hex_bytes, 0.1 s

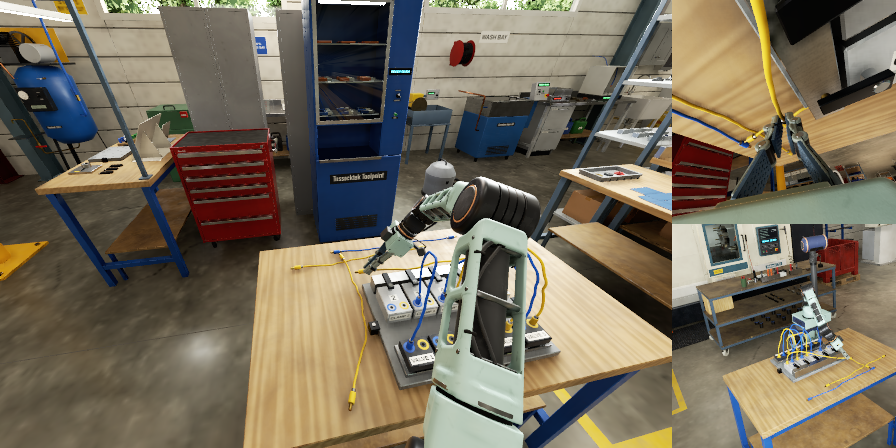R 115 611 654, -53 85 5, -9 1 -100, 9. Base. Head -12 33. Camera 670, 0 55 83, 100 0 0

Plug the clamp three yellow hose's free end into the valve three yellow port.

7C583D6CD7B283678CFFF800800800800800
